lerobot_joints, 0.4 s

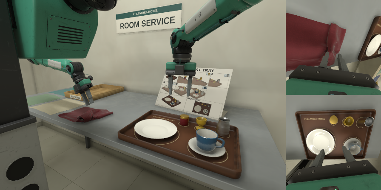R joints 63 91 -90 137 -110 72 -140, 330 -402 192, 0 0 -100, 16 -99 0, 60. L joints 46 51 -98 134 -140 54 90, 280 89 84, 0 -45 -89, 0 -89 45, 30. Torso joints 787. Base. Camera -258 -571 335, 84 49 -25, 50 -86 0
{"right_j1.pos": 63.4, "right_j2.pos": 91.3, "right_j3.pos": -89.6, "right_j4.pos": 136.6, "right_j5.pos": -109.5, "right_j6.pos": 71.6, "right_j7.pos": -140.5, "right_grip.pos": 55, "left_j1.pos": 46.2, "left_j2.pos": 50.8, "left_j3.pos": -98.1, "left_j4.pos": 134.3, "left_j5.pos": -139.7, "left_j6.pos": 54.5, "left_j7.pos": 89.5, "left_grip.pos": 27, "t1.pos": 787.3, "forward.pos": 0.0, "left.pos": 0.0, "turn_left.pos": 0.0}

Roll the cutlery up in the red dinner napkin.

{"right_j1.pos": 63.4, "right_j2.pos": 91.3, "right_j3.pos": -89.7, "right_j4.pos": 136.6, "right_j5.pos": -109.6, "right_j6.pos": 71.6, "right_j7.pos": -140.5, "right_grip.pos": 55, "left_j1.pos": 49.5, "left_j2.pos": 45.4, "left_j3.pos": -97.3, "left_j4.pos": 136.4, "left_j5.pos": -137.2, "left_j6.pos": 68.8, "left_j7.pos": 94.2, "left_grip.pos": 27, "t1.pos": 787.4, "forward.pos": -0.1, "left.pos": 0.1, "turn_left.pos": 0.0}
